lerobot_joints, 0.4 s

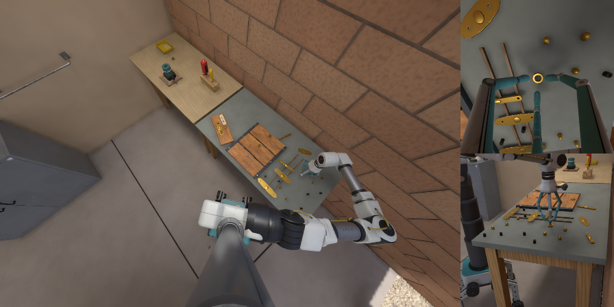R joints 25 78 -43 97 -103 75 1, 408 -457 38, 0 0 -100, -97 -25 0, 39, tips 0 -26 200, 22 13 200, -23 13 199. Torso joints 463. Base. Camera 31 -1 1123, 35 8 -93, 21 -98 -1
{"j1.pos": 25.5, "j2.pos": 78.0, "j3.pos": -42.5, "j4.pos": 96.6, "j5.pos": -103.5, "j6.pos": 74.9, "j7.pos": 0.9, "grip.pos": 23, "thumb_x.pos": 0.0, "thumb_y.pos": -26.3, "thumb_z.pos": 199.7, "index_x.pos": 22.4, "index_y.pos": 13.1, "index_z.pos": 199.6, "middle_x.pos": -22.7, "middle_y.pos": 13.0, "middle_z.pos": 199.4, "t1.pos": 463.4, "forward.pos": 0.0, "left.pos": 0.0, "turn_left.pos": 0.0}

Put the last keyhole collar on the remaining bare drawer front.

{"j1.pos": 25.1, "j2.pos": 77.4, "j3.pos": -42.8, "j4.pos": 95.5, "j5.pos": -104.0, "j6.pos": 74.3, "j7.pos": 0.2, "grip.pos": 22, "thumb_x.pos": 0.0, "thumb_y.pos": -26.1, "thumb_z.pos": 199.6, "index_x.pos": 22.5, "index_y.pos": 13.1, "index_z.pos": 199.5, "middle_x.pos": -22.8, "middle_y.pos": 12.9, "middle_z.pos": 199.4, "t1.pos": 463.4, "forward.pos": 0.1, "left.pos": 0.0, "turn_left.pos": 0.0}
